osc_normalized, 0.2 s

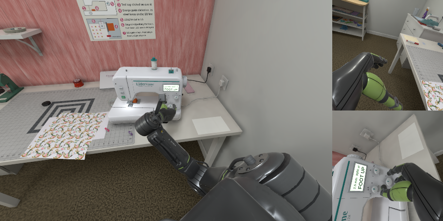R 502 -331 197, 90 -39 -17, -43 -77 -47, 6, tips 24 49 120, 21 101 125, 5 40 64, -10 38 59, -22 38 54. L 493 363 164, 77 -14 -62, -19 -98 -1, 96, tips 15 12 123, 21 -106 124, 4 -106 125, -13 -107 122, -28 -104 102. Base. Head -35 42. Camera 90 -48 596, 61 -43 -66, -58 -82 0

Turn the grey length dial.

[0.000, 0.000, 0.000, 0.000, 0.000, 0.000, 0.70, -0.013, -0.081, 0.030, 0.000, 0.009, -0.001, 0.000, -0.012, 0.073, 0.000, 0.000, 0.000, 0.000, 0.000, 0.000, 0.000, 0.000, 0.000, 0.000, 0.000, 0.000, -1.00, 0.000, 0.000, 0.000, 0.000, 0.000, 0.000, 0.000, 0.000, 0.000, 0.000, 0.000, 0.000, 0.000, 0.000, 0.000, 0.000, 0.000, 0.000, 0.000, 0.000]
